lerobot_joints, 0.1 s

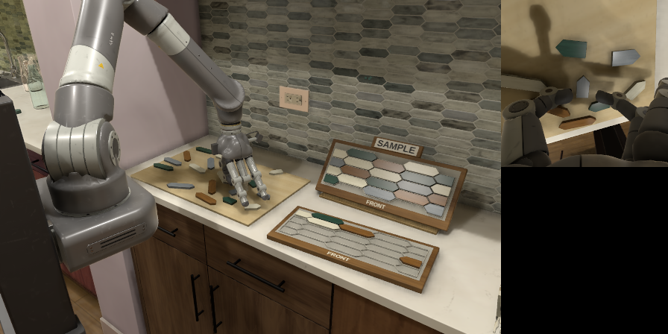R joints -54 41 -45 118 30 45 71, 505 120 30, -1 -5 -100, -19 -98 5, 37, tips 0 -31 158, 30 125 157, 0 29 160, -30 120 161. Torso joints 848. Base. Camera -142 -779 620, 56 71 -43, 78 -63 -3
{"j1.pos": -54.1, "j2.pos": 41.1, "j3.pos": -44.5, "j4.pos": 118.5, "j5.pos": 29.9, "j6.pos": 45.4, "j7.pos": 71.1, "grip.pos": 24, "thumb_x.pos": 0.0, "thumb_y.pos": -31.2, "thumb_z.pos": 157.8, "index_x.pos": 30.3, "index_y.pos": 124.9, "index_z.pos": 156.8, "middle_x.pos": 0.0, "middle_y.pos": 28.9, "middle_z.pos": 160.2, "ring_x.pos": -30.3, "ring_y.pos": 120.4, "ring_z.pos": 160.9, "t1.pos": 847.6, "forward.pos": 0.0, "left.pos": 0.0, "turn_left.pos": 0.0}

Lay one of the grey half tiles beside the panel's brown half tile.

{"j1.pos": -53.6, "j2.pos": 41.7, "j3.pos": -44.0, "j4.pos": 118.2, "j5.pos": 30.5, "j6.pos": 45.0, "j7.pos": 70.9, "grip.pos": 18, "thumb_x.pos": 0.0, "thumb_y.pos": -26.2, "thumb_z.pos": 157.8, "index_x.pos": 30.3, "index_y.pos": 125.2, "index_z.pos": 156.9, "middle_x.pos": 0.0, "middle_y.pos": 23.9, "middle_z.pos": 160.2, "ring_x.pos": -30.3, "ring_y.pos": 124.8, "ring_z.pos": 157.2, "t1.pos": 847.6, "forward.pos": 0.0, "left.pos": 0.0, "turn_left.pos": 0.0}
